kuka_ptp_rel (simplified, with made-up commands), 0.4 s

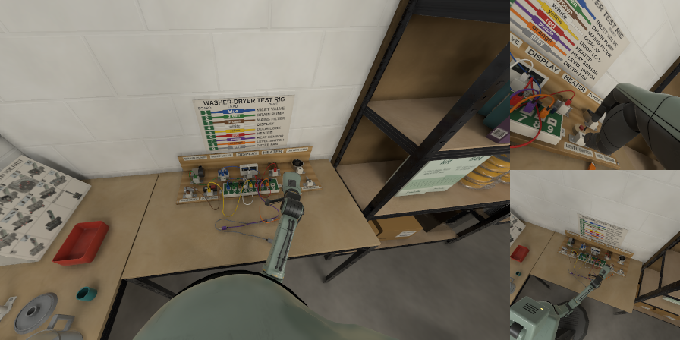R joints 39 6 109 13 -46 -15, 600 -351 938, 45 -29 -84, 75 -38 54, 14, tips 19 33 149, 20 79 150, 8 52 90, -13 48 80. Torso joints 645. Base. Head -17 46. Camera 107 -24 1627, 67 -20 -72, -29 -96 0

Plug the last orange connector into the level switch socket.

PTP_REL {A1 5.69, A2 2.97, A3 -3.16, A4 15.62, A5 -6.14, A6 -32.78}
GRIP(14.2)
